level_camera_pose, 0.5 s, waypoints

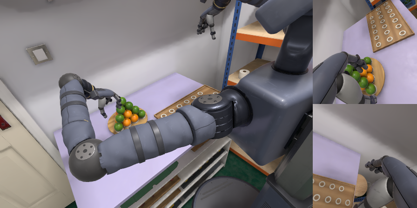R 219 253 844, 0 100 0, -38 0 92, 96, tips 15 -12 123, 21 106 124, 4 106 125, -13 107 122, -28 104 102. L -255 454 560, -1 100 0, -61 -1 -79, 61, tips 15 -9 125, 24 -85 125, 6 -85 125, -10 -40 66, -21 -39 59. Base. Camera 706, -7 62 78, 99 11 0
R555563461500600500462500592096t500500500i500500500m500500500r500500500l500500500 L436614390499600500439499421061t500500500i500500500m500500500r500500500l500500500 B500500500

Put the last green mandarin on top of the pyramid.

done
